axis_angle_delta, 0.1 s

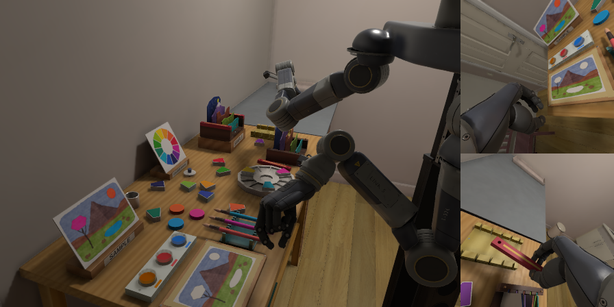R 104 -744 158, 0 0 -100, -73 -68 0, 13, tips 15 33 124, 24 61 125, 6 61 125, -10 43 56, -22 42 51. L 430 139 154, 9 38 -92, -100 0 -10, 12, tips 15 -33 125, 23 -60 126, 6 -61 125, -10 -40 66, -22 -39 60. Base. Camera 642 711 621, -17 -90 -41, -99 17 4

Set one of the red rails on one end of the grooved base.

right position: 0.0 0.1 0.0; rotation: 0.28 -0.96 0.04 0.4; gripper: 0.0; thumb: 0.1 1.6 -0.5; index: -0.1 -0.8 -0.3; middle: 0.0 -0.7 -0.3; ring: 0.0 -0.1 0.0; little: 0.1 -0.1 0.0
left position: 0.0 0.0 0.0; rotation: -0.28 -0.75 -0.59 0.1; gripper: 1.2; thumb: 0.0 0.0 0.0; index: 0.0 0.0 0.0; middle: 0.0 0.0 0.0; ring: 0.0 0.0 0.0; little: 0.1 0.0 -0.1
base: -3.1 3.5 0.1
